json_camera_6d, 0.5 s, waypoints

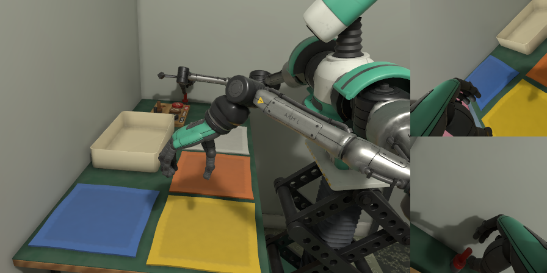R -101 -240 1558, 1 57 82, 8 -82 57, 32, tips 15 23 124, 24 70 126, 7 70 125, -10 40 66, -22 39 59. L -32 73 672, -5 90 43, 96 16 -22, 60, tips 15 -10 124, 21 -85 125, 4 -85 125, -12 -85 122, -27 -87 109. Base. Camera 557, 4 -90 -44
{"right": {"position": [-0.101, -0.240, 1.558], "rotation": [-0.997, -0.065, 0.052, 0.083, -0.821, 0.565], "gripper": 0.032, "thumb": [0.015, 0.023, 0.124], "index": [0.024, 0.070, 0.126], "middle": [0.007, 0.070, 0.125], "ring": [-0.010, 0.040, 0.066], "little": [-0.022, 0.039, 0.059]}, "left": {"position": [-0.032, 0.073, 0.672], "rotation": [0.267, -0.403, 0.875, 0.962, 0.163, -0.219], "gripper": 0.060, "thumb": [0.015, -0.010, 0.124], "index": [0.021, -0.085, 0.125], "middle": [0.004, -0.085, 0.125], "ring": [-0.012, -0.085, 0.122], "little": [-0.027, -0.087, 0.109]}, "base": [0.000, 0.000, 0.000]}

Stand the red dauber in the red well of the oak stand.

{"right": {"position": [-0.105, -0.214, 1.581], "rotation": [-0.997, -0.065, 0.052, 0.082, -0.845, 0.528], "gripper": 0.032, "thumb": [0.015, 0.023, 0.124], "index": [0.024, 0.070, 0.126], "middle": [0.006, 0.071, 0.125], "ring": [-0.010, 0.040, 0.066], "little": [-0.021, 0.039, 0.059]}, "left": {"position": [-0.032, 0.073, 0.672], "rotation": [0.267, -0.402, 0.876, 0.962, 0.163, -0.219], "gripper": 0.060, "thumb": [0.015, -0.009, 0.124], "index": [0.021, -0.085, 0.125], "middle": [0.004, -0.084, 0.125], "ring": [-0.012, -0.085, 0.122], "little": [-0.027, -0.087, 0.109]}, "base": [0.000, 0.000, 0.000]}
